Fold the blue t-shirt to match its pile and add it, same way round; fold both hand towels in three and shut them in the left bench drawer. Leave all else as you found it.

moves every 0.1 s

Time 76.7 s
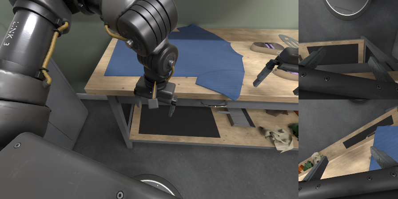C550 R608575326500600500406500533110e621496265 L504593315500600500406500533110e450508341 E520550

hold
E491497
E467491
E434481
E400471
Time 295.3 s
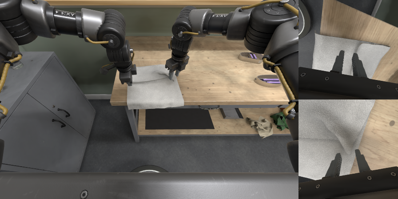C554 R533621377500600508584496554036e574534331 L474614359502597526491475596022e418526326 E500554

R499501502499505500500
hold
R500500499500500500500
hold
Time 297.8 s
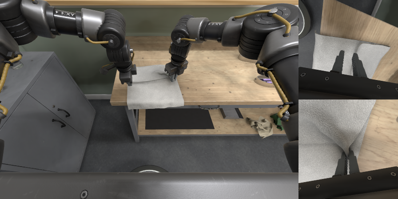C554 R533628377500600507586496551007e574539331 L474614359502597526491475596022e418526326 E500554

hold
hold
hold
R500500500500500500497
hold
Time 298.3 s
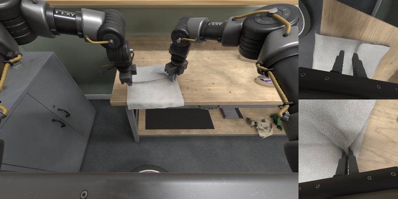C554 R533628377500600507586497550005e574539331 L474614359502597526491475596022e418526326 E500554

hold
R500500499500500500504
hold
hold
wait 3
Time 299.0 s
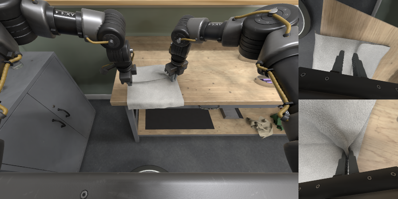C554 R533628377500600507586497550005e574539331 L474614359502597526491475596022e418526326 E500554

R501496500500499500490
R502492500500497500500
R504488500500495500500
R505487499500493500500
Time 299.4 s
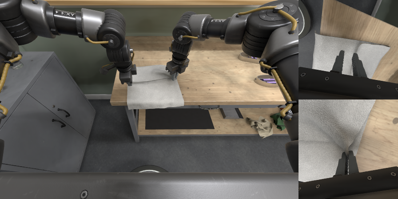C554 R534625377500600507584497555005e575537331 L474614359502597526491475596022e418526326 E500554

R507490499500492499500
R508495498500490499500
R509499497500488499500
R510500497500487499500
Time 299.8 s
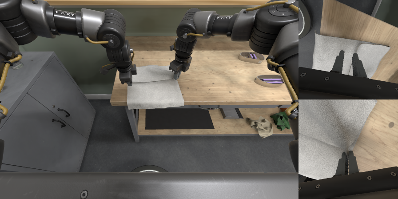C554 R538623376500600507574495567004e578534330 L474614359502597526491475596022e418526326 E500554

R508502497500488499500
R506505498500490500500
R504508499500493500500
R502508499500495500500
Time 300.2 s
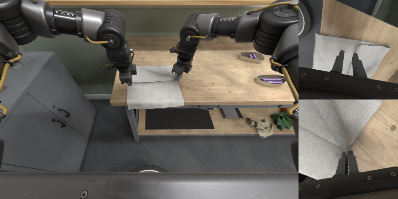C554 R540625375500600507565495576004e581534330 L474614359502597526491475596022e418526326 E500554

R501505499
hold
hold
hold
R500501500500500500522
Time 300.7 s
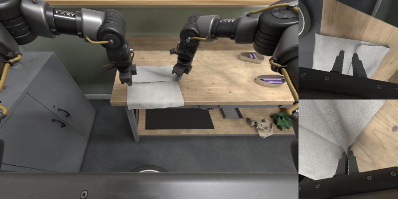C554 R540626375500600507564495577004e581535330 L474614359502597526491475596022e418526326 E500554

hold
hold
R500500499
hold
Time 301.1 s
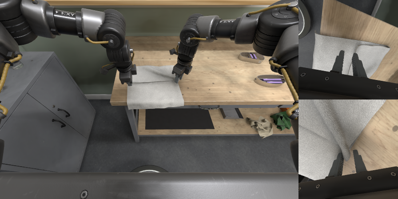C554 R540626375500600507564495577026e581535330 L474614359502597526491475596022e418526326 E500554

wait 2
R501501500
hold
R501501499
hold
